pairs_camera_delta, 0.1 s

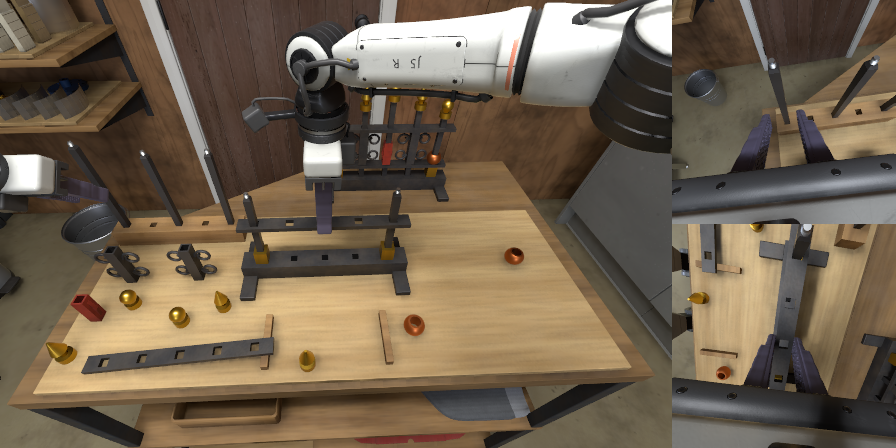R -20 -8 534, -1 70 72, -4 -72 69, 26. L -444 -52 552, -3 7 100, 100 -3 3, 39. Base. Head -3 46. Camera 530, 0 -70 -72

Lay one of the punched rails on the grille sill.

R: position x=+0 y=+22 z=+22 rotation rx=+0.0 ry=-0.3 rz=-0.3 grip=-26 | L: position x=+0 y=+0 z=+0 | base forward=+0 left=+0 turn_left=+0.0 | head pan=+0.2 tilt=+0.0
